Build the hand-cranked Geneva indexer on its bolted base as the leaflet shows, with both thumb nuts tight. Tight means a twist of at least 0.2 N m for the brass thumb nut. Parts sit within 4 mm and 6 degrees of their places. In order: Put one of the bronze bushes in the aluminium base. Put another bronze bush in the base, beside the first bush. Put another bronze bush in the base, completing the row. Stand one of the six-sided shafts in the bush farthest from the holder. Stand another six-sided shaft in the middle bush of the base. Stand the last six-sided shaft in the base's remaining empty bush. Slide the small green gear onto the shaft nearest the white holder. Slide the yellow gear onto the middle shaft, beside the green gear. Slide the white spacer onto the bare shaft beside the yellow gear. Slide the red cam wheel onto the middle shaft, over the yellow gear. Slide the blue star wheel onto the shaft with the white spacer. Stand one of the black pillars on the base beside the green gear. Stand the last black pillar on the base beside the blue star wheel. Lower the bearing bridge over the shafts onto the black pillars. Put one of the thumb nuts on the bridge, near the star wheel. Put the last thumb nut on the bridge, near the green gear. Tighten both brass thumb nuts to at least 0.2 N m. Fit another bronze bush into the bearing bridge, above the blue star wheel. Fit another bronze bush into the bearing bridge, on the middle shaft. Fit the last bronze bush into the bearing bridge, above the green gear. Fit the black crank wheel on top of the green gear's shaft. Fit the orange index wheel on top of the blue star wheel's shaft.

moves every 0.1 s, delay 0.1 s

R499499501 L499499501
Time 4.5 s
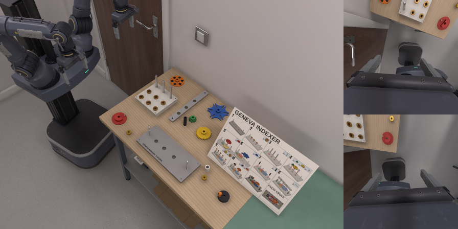C552 R394738490500600500446500416110e317677502 L441740573500600500446500416110e392676633

B500498502
B501493507
R499500500 B503486513
B505478520
B506471527
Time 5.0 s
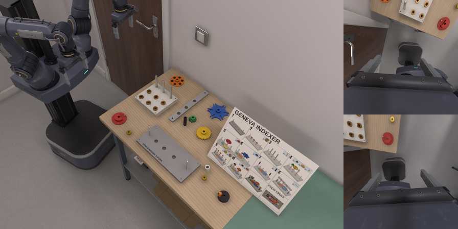C552 R395738489500600500448500415110e317677499 L440740572500600500448500415110e389676632

B507464534
B509458540
B511453545
B512446551
B513442554
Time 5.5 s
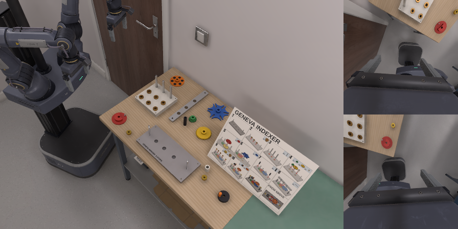C552 R400738478500600500460500408110e321677479 L433740567500600500460500408110e376676620

B515437559
B516433563
B516431566
L499500500 B517428569
B518429568
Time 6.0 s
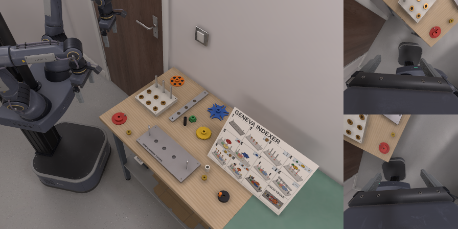C552 R411738462500600500482500402110e334677447 L424740557500600500482500402110e357676597

B518426570
B519425571
B518428568
B517430567
B516431565
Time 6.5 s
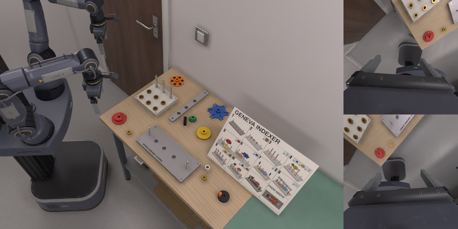C552 R428738449500600500506500400110e357677415 L417740543500600500506500400110e342676566

B516434563
B515436560
B513441556
B512446551
B511452546
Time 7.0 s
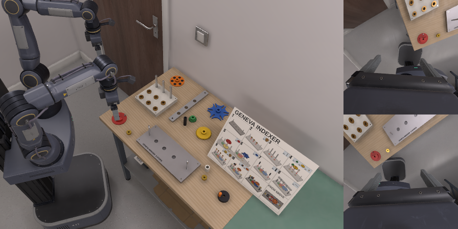C552 R445738440500600500528500404110e383677392 L413740530500600500528500404110e335676535

B510457541
B508464534
B506471527
B504478521
B503485514
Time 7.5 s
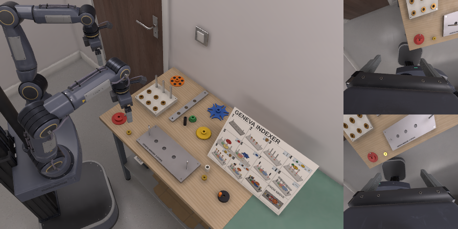C552 R455738438500600500540500408110e402677380 L413740523500600500540500408110e335676516

hold
B501495503
B503490505
B507481510
B511472514
